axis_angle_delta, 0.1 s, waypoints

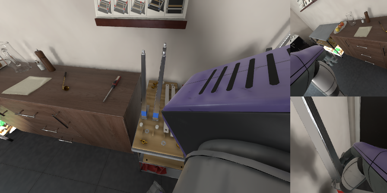R -47 -893 188, 33 -58 -75, -87 -49 -1, 21, tips 14 27 124, 22 63 125, 6 63 125, -10 43 56. L 435 407 580, 0 0 -100, -100 0 0, 96, tips 15 12 123, 21 -106 124, 4 -106 125, -13 -107 122. Base. Head -50 45. Camera 154 -63 521, 45 -54 -71, -77 -64 0

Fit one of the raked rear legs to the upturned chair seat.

right position: -0.1 0.1 -0.1; rotation: -0.29 0.27 0.92 0.8; gripper: 0.7; thumb: 0.4 3.1 -1.2; index: -0.1 -1.5 -0.5; middle: 0.0 -1.6 -0.7; ring: 0.0 -0.1 0.0
left position: 0.0 0.0 0.0; rotation: 0.27 -0.93 0.26 0.1
base: 0.0 0.0 0.0
